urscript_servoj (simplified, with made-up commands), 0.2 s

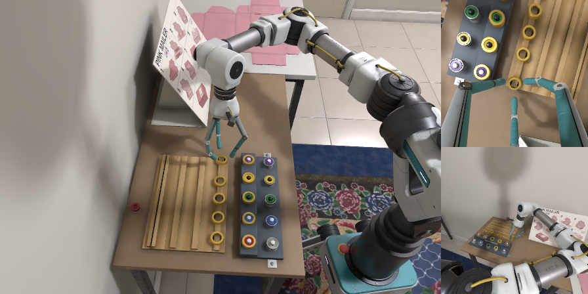R joints 104 69 -82 106 -80 88 -118, 542 -253 46, 5 22 -97, 91 -41 -5, 48, tips 0 -30 200, 26 15 200, -27 15 200. Torso joints 164. Camera 651 394 907, -10 -61 -79, -99 14 2
servoj([1.8230, 1.2031, -1.4244, 1.8498, -1.3972, 1.5326, -2.0584])
rq_move(185)
set_thumb([0.000, -0.030, 0.200])
set_index([0.026, 0.015, 0.200])
set_middle([-0.027, 0.015, 0.200])
set_torso([0.164])

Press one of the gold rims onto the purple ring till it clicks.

servoj([1.8228, 1.2040, -1.4248, 1.8524, -1.3996, 1.5308, -2.0566])
